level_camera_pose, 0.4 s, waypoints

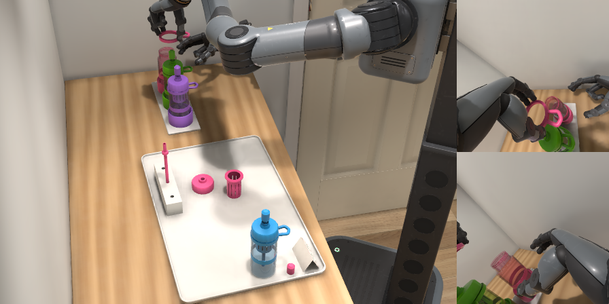R -119 1084 1777, -77 25 -58, -60 0 80, 76, tips 17 1 124, 28 93 125, 6 93 125, -13 40 67. L -169 950 1678, 0 100 -1, 79 -1 -61, 54, tips 16 -10 123, 27 -80 125, 6 -81 124, -13 -42 57. Camera 1183, 0 64 77, 100 0 0
R470771694423525442440500580076t500500500i500500500m500500500r500500500 L458737669500600499579499439054t500500500i500500500m500500500r500500500

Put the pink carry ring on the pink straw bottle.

L453752682500600500580500441040t501490500i500504500m500506499
